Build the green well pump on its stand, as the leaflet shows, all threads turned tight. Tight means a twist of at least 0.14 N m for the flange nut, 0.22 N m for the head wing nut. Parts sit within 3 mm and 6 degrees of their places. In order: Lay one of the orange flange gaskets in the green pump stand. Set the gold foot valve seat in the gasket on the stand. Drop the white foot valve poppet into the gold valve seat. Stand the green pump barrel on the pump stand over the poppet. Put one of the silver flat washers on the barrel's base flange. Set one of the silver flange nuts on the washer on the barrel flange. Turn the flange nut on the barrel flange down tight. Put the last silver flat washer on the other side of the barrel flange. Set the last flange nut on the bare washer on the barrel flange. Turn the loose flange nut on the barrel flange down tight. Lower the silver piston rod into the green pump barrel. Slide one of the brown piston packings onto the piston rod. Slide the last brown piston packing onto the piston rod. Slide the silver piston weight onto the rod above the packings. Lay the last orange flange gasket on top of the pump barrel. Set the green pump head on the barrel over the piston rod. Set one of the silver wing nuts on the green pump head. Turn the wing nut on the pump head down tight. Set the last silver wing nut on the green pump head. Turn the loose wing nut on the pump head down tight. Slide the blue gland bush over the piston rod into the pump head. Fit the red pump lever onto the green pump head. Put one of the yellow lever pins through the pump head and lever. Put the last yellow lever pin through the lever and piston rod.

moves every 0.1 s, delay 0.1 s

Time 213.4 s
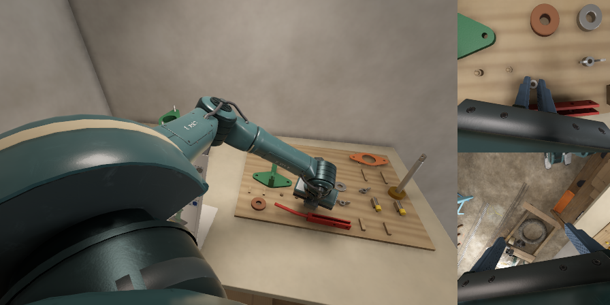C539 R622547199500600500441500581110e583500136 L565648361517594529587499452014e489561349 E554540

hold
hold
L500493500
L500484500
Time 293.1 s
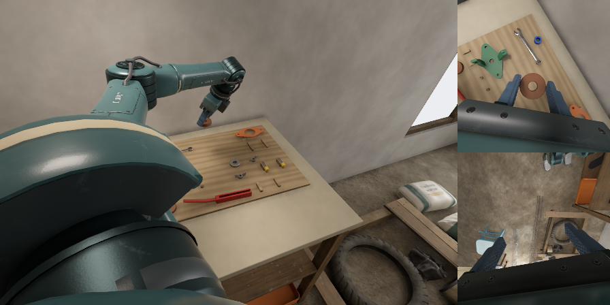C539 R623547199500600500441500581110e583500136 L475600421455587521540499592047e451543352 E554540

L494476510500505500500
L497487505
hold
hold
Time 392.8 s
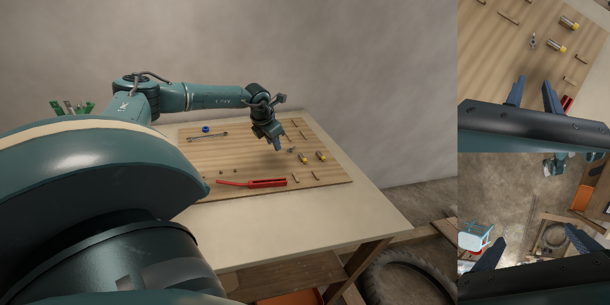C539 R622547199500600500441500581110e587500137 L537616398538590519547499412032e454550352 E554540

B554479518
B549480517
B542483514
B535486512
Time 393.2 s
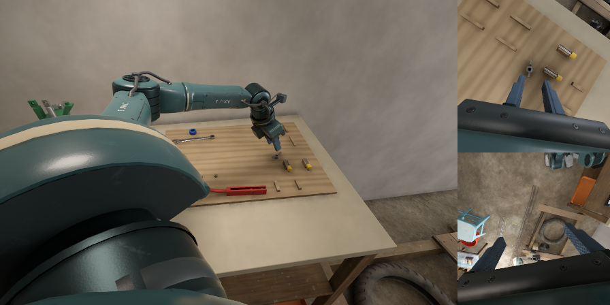C539 R622547199500600500441500581110e585500136 L537616398538590519547499412032e453550352 E554540

B528489509
B519493506
B510496503
hold
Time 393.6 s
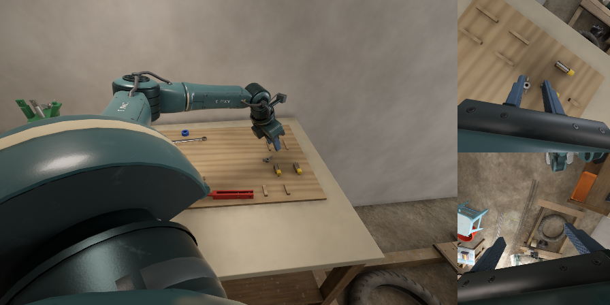C540 R622547199500600500441500581110e583500136 L537616398538590519547499412032e452550352 E554540

hold
hold
hold
hold
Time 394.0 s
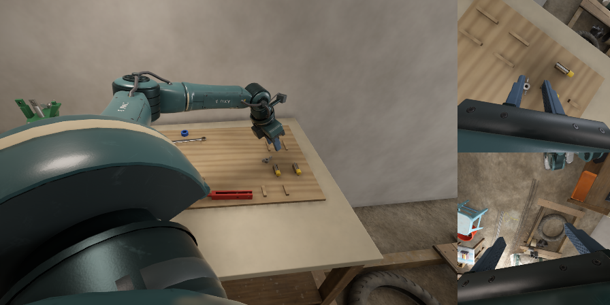C539 R622547199500600500441500581110e583500136 L538616398538590519547499412032e452550352 E554540

L495508501
L491516502500499500500
L491520502
L494517501
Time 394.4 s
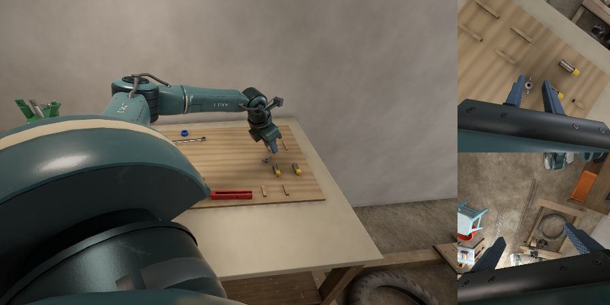C539 R622547199500600500441500581110e583500136 L535621399538590520547499412032e451552351 E554540

L497511500
hold
hold
hold
L500510501500499500500
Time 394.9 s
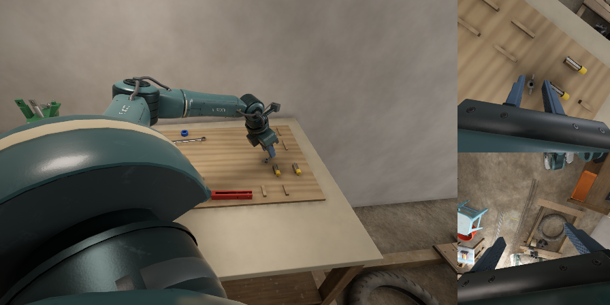C539 R622547199500600500441500581110e583500136 L534624399538590520547499412032e451552351 E554540

L500519501
L500523500500499500500
L500519500
L500511500
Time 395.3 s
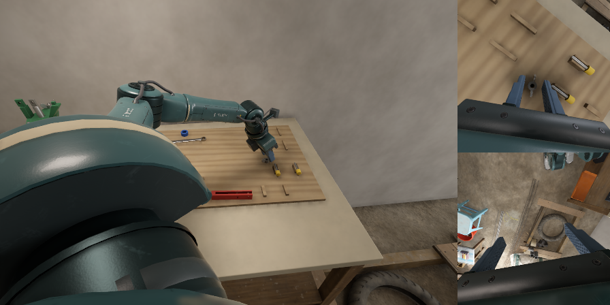C539 R622547199500600500441500581110e583500135 L534631399538590520549499413032e453555351 E554540

hold
hold
L500500499500500500478
hold
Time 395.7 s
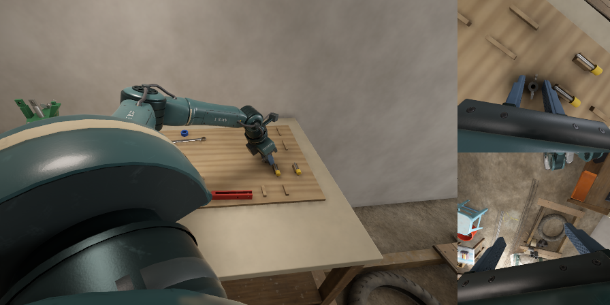C539 R622547199500600500441500581110e583500136 L534633399538590520549499413032e453556351 E554540

hold
hold
hold
hold
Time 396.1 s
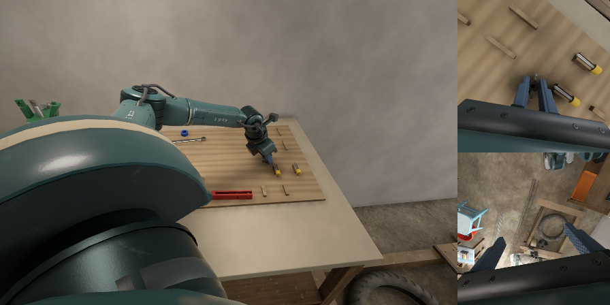C539 R622547199500600500441500581110e583500136 L534633399538590520549499413017e453556351 E554540

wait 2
L500488500
L497476500
L483471499500497500500
L466473498500494500500
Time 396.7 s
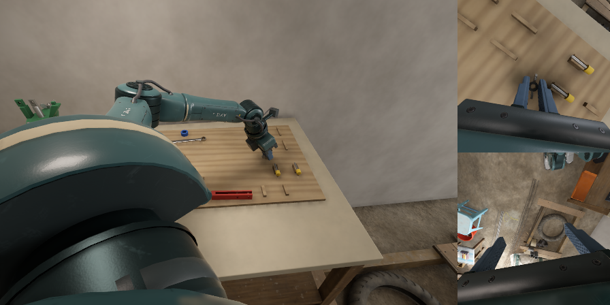C539 R622547199500600500441500581110e583500136 L532625399538590521550499413017e449552351 E554540

L450477496500492500500
L442480495500491500500
L439482495500490500500
L439482495499489501500
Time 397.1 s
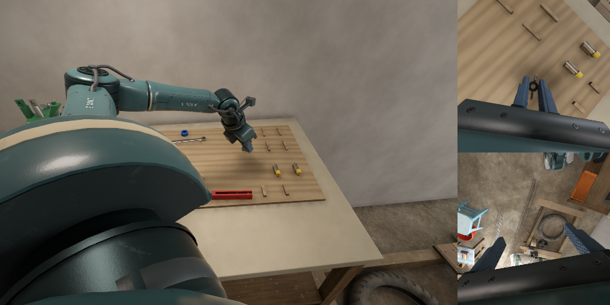C539 R622547199500600500441500581110e583500136 L509616397535590526561500421017e430542344 E554540

L438482494499489501500
L438482494500490500500
L438483495500490500500e466475467
L439483495499490500500e469479465
